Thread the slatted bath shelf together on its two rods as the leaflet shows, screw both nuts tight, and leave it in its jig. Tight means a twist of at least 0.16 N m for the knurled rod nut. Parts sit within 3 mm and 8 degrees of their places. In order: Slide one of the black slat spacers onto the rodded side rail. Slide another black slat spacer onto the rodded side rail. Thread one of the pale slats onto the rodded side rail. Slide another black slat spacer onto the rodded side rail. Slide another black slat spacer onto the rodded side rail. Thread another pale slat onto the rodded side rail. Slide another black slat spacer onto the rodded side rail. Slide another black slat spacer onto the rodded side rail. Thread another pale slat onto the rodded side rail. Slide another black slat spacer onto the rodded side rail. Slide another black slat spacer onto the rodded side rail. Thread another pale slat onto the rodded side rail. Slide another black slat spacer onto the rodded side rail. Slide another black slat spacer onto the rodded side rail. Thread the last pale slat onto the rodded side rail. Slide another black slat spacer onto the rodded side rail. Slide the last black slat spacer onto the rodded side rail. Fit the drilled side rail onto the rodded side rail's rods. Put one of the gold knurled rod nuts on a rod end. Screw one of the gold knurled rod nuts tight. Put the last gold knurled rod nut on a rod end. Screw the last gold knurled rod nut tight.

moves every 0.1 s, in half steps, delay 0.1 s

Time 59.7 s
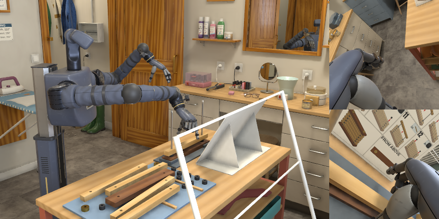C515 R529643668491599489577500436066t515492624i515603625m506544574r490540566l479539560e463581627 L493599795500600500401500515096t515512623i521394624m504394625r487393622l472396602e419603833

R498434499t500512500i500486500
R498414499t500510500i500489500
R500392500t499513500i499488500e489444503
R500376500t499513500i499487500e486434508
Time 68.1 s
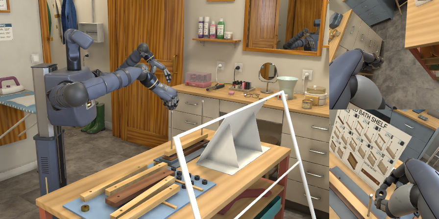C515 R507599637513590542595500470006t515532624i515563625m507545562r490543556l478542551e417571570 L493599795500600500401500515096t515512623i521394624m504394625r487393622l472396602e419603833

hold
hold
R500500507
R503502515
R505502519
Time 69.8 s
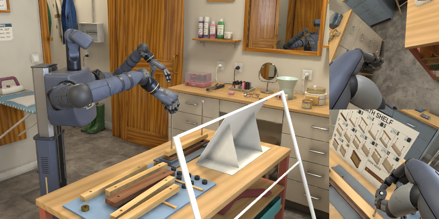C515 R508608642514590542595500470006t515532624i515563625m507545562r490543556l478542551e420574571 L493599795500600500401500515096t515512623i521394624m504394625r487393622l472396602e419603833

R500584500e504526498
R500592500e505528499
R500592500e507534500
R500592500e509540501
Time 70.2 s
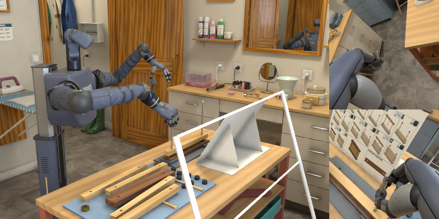C515 R508626642513590542595500470006t515533624i515563625m507545562r490543556l478542551e421580571 L493599795500600500401500515096t515512623i521394624m504394625r487393622l472396602e419603833

R500588500e507538500
R498576499e506532501
R498562499e504528500
R500544500e505520503
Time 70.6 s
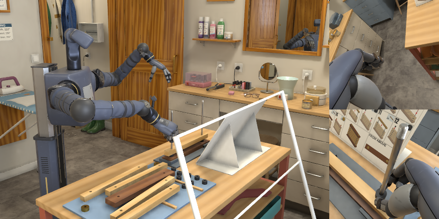C515 R508644642513590542595500470006t515533624i515563625m507545562r490543556l478542551e423588571 L493599795500600500401500515096t515512623i521394624m504394625r487393622l472396602e419603833

R500528500t500510497i501489497
R498514499t500504499i500496499
Rt500499500i500501500
Rt500498500i500502500
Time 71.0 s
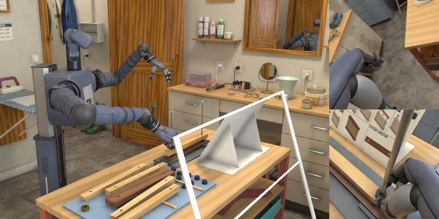C515 R508649642514590542595500470007t515532624i515563625m507545562r490543556l478542551e423589571 L493599795500600500401500515096t515512623i521394624m504394625r487393622l472396602e419603833

Rt500497500i500503500
R500500500t500496500i500504500
Rt500492500i500507500m500499505r500498504l500498504
Rt500494500i500504500m500499506r500499503l500499503
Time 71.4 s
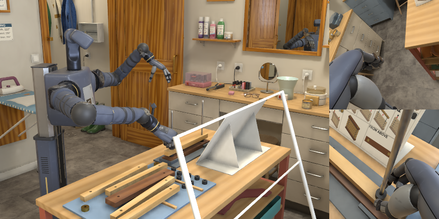C515 R508649642514590542595500470013t515528625i515567626m507545563r490543556l478542551e423589571 L493599795500600500401500515096t515512623i521394624m504394625r487393622l472396602e419603833

Rm500500506r500498507l501498506
Rm500500506r500499504l500499503
Rm500500505r500500504l500500503
Rm500499504r500500502l500500502
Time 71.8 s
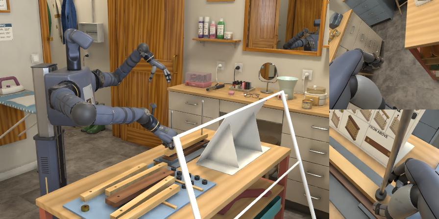C515 R508649642514590542595500470019t515523625i515571626m507544571r490541562l478540556e423589571 L493599795500600500401500515096t515512623i521394624m504394625r487393622l472396602e419603833

Rm500500502r500500502
Rm500500502r500500502
Rr500500502l500500501
R499498497r500499501
R496490486r500499501
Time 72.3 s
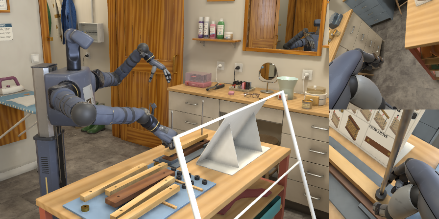C515 R508649642514590542595500470019t515523625i515571626m507544574r490541566l478540559e423589571 L493599795500600500401500515096t515512623i521394624m504394625r487393622l472396602e419603833

R493482473
R492474454l501499501
R496470435
R517476420500502500500
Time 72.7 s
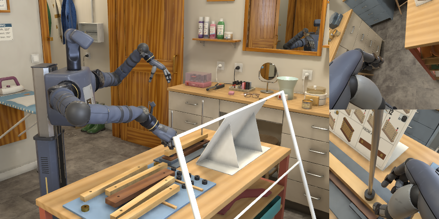C515 R506644632514590542595500470019t515523625i515571626m507544574r490540566l479539560e416587567 L493599795500600500401500515096t515512623i521394624m504394625r487393622l472396602e419603833

R540488408
R557498402499504502500e502492501
R565502401e515494506
R566504402500504500500e522496510
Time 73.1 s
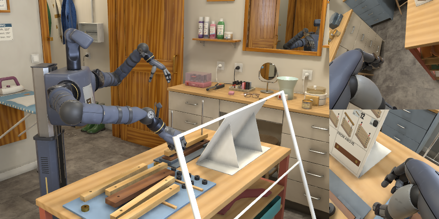C515 R517643612514590542595500468019t515523625i515571626m507544574r490540566l479539560e415586567 L493599795500600500401500515096t515512623i521394624m504394625r487393622l472396602e419603833

R567506400500506500500
R567502400
R565504404498504499500
R560520410498504499500
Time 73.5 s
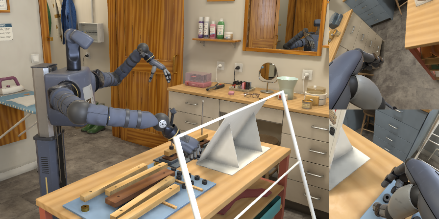C515 R531644591515590541594501465019t515523625i515571626m507544574r490540566l479539560e422588571 L493599795500600500401500515096t515512623i521394624m504394625r487393622l472396602e419603833

R552536424498504499500
R534552450
R517558475
R506550490
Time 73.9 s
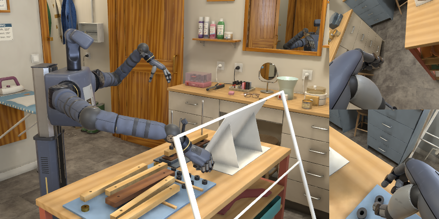C515 R539653580515590541593501464019t515523625i515571626m507544574r490540566l479539560e430596576 L493599795500600500401500515096t515512623i521394624m504394625r487393622l472396602e419603833

R502534497
R500518500
hold
hold
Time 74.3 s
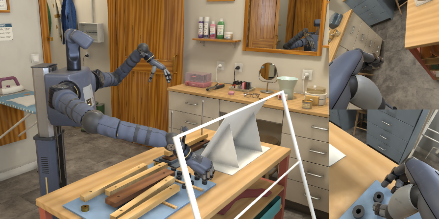C515 R540658579516590541593500464019t515523625i515571626m507544574r490540566l479539560e431599577 L493599795500600500401500515096t515512623i521394624m504394625r487393622l472396602e419603833

hold
R501512503
R502524504
R502528504
R502518501t501505500i500495500
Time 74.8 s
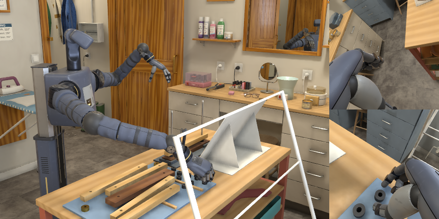C515 R540662580516590541593500464019t515523625i515571626m507544574r490540566l479539560e432601578 L493599795500600500401500515096t515512623i521394624m504394625r487393622l472396602e419603833

R500510500
Rt500505500i500494500
Rt500505500i500494500
Ri500494500
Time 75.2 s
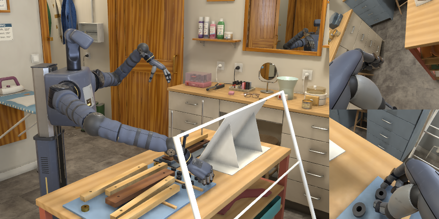C515 R540663580516590541593500464010t515529625i515564626m507544574r490540566l479539560e432602578 L493599795500600500401500515096t515512623i521394624m504394625r487393622l472396602e419603833

Rt500504500i501494500
Rt500503499i501496499
Rt500508497i501491497m500500498r500500498l500501498
Rt501514495i502487495m500500497r500500497l501500497
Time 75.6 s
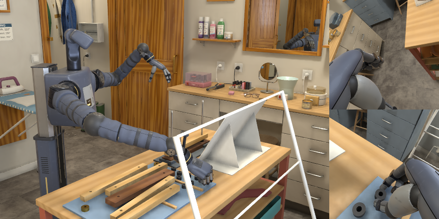C515 R540663580516590541593500464008t515530625i516562626m507544574r490540566l479539559e432602578 L493599795500600500401500515096t515512623i521394624m504394625r487393622l472396602e419603833

Rt501515495i502487495
R500498500t501515496i502487496m500500497r500500497l501500497
R500486500m500500497r500500497
R500468500m500500497l500500498e494476494
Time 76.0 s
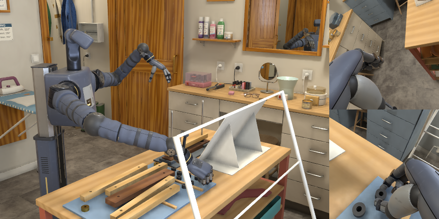C515 R540662580516590541593500464006t515531624i515561625m507544570r490540562l479539556e432602578 L493599795500600500401500515096t515512623i521394624m504394625r487393622l472396602e419603833

R498446503i502486495m500500497r500500497l500500498e493466489
R493430508e481458484
R477416524500502500500m500500497r500500497l500501498e468448472
R461410542500504500500e452436467
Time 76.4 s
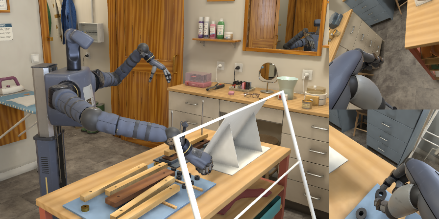C515 R538648582516590540593500463006t515531624i515561625m507544567r491540559l479540553e428592574 L493599795500600500401500515096t515512623i521394624m504394625r487393622l472396602e419603833

R445412558502504501500m500500497r499501498l500501498
R436416569502504501500
R431422575502504501500m500500497l500501499
R431420575500506500500m500501498r500501499
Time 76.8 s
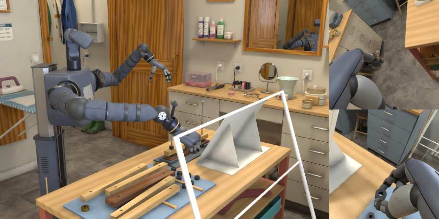C515 R525630596518590540591500459007t515531624i515561625m507544564r490540557l479541552e416582568 L493599795500600500401500515096t515512623i521394624m504394625r487393622l472396602e419603833

R432420574
R432420576502504501500
R432422576502504501500r500502499l500501499
R432422576501506503500e481466501
